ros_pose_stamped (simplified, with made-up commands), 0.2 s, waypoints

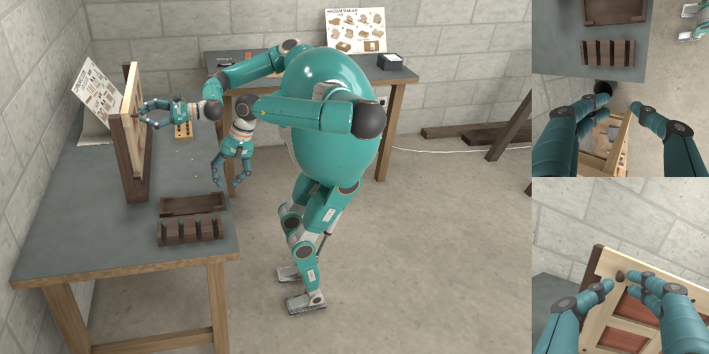R 633 51 1079, 100 -2 0, -2 -90 44, 17, tips 0 -17 144, 12 17 146, -12 17 146. L 396 398 1020, 27 0 -96, -96 3 -27, 27, tips 0 23 146, 12 -22 147, -12 -22 147. Base. Camera 481 1363 1703, -16 -80 -57, -98 19 1
right_pose: {position: {x: 0.6330, y: 0.0508, z: 1.0792}, orientation: {x: 0.691, y: 0.152, z: 0.686, w: 0.167}}
right_gripper: {position: 0.0171}
right_thumb: {thumb_x: 0.0000, thumb_y: -0.0173, thumb_z: 0.1445}
right_index: {index_x: 0.0115, index_y: 0.0168, index_z: 0.1459}
right_middle: {middle_x: -0.0115, middle_y: 0.0169, middle_z: 0.1460}
left_pose: {position: {x: 0.3959, y: 0.3978, z: 1.0202}, orientation: {x: -0.691, y: 0.709, z: -0.096, w: 0.101}}
left_gripper: {position: 0.0275}
left_thumb: {thumb_x: 0.0000, thumb_y: 0.0227, thumb_z: 0.1456}
left_index: {index_x: 0.0115, index_y: -0.0219, index_z: 0.1470}
left_middle: {middle_x: -0.0115, middle_y: -0.0219, middle_z: 0.1469}
base: {forward: 0.0000, left: 0.0000, turn_left: 0.000}

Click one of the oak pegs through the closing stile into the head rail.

right_pose: {position: {x: 0.6362, y: 0.0336, z: 1.0875}, orientation: {x: 0.691, y: 0.152, z: 0.687, w: 0.167}}
right_gripper: {position: 0.0191}
right_thumb: {thumb_x: 0.0000, thumb_y: -0.0181, thumb_z: 0.1446}
right_index: {index_x: 0.0115, index_y: 0.0174, index_z: 0.1463}
right_middle: {middle_x: -0.0115, middle_y: 0.0167, middle_z: 0.1462}
left_pose: {position: {x: 0.3960, y: 0.3975, z: 1.0206}, orientation: {x: -0.691, y: 0.709, z: -0.096, w: 0.101}}
left_gripper: {position: 0.0278}
left_thumb: {thumb_x: 0.0000, thumb_y: 0.0234, thumb_z: 0.1455}
left_index: {index_x: 0.0115, index_y: -0.0220, index_z: 0.1469}
left_middle: {middle_x: -0.0115, middle_y: -0.0220, middle_z: 0.1468}
base: {forward: 0.0000, left: 0.0001, turn_left: 0.000}
